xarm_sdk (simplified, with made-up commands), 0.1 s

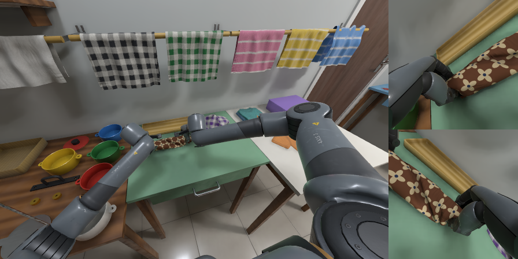R 648 -140 796, 1 1 -100, 100 5 1, 1, tips 18 41 120, 25 60 123, 6 58 122, -13 42 57. L 657 68 799, 2 0 -100, -100 -3 -2, 0, tips 18 -43 120, 25 -58 123, 6 -57 122, -13 -42 57. Base. Head -17 40. Camera 132 -25 1319, 73 -23 -64, -30 -95 0
right.set_servo_cartesian([648.5, -139.5, 796.0, 179.3, -0.8, 92.9])
right.set_gripper_position(11)
right.move_thumb(17.6, 41.2, 120.2)
right.move_index(24.7, 59.9, 123.1)
right.move_middle(5.6, 58.0, 122.0)
right.move_ring(-13.5, 42.0, 56.9)
left.set_servo_cartesian([656.7, 68.2, 798.8, -178.6, -0.1, -88.5])
left.set_gripper_position(0)
left.move_thumb(17.9, -42.6, 119.6)
left.move_index(24.6, -58.4, 122.7)
left.move_middle(5.6, -57.0, 121.7)
left.move_ring(-13.5, -42.0, 56.7)
base.move(0.0, 0.0, 0.0)
head.move(-17.3, 40.0)

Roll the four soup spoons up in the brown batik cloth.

right.set_servo_cartesian([648.4, -139.5, 796.1, 179.2, -0.7, 93.0])
right.set_gripper_position(0)
right.move_thumb(18.6, 45.7, 119.2)
right.move_index(24.7, 56.4, 122.2)
right.move_middle(5.6, 55.7, 121.7)
right.move_ring(-13.4, 42.5, 56.4)
left.set_servo_cartesian([656.5, 68.2, 798.7, -178.6, -0.1, -88.5])
left.set_gripper_position(2)
left.move_thumb(18.0, -45.5, 118.9)
left.move_index(24.7, -56.2, 122.0)
left.move_middle(5.6, -54.7, 121.9)
left.move_ring(-13.5, -42.8, 56.6)
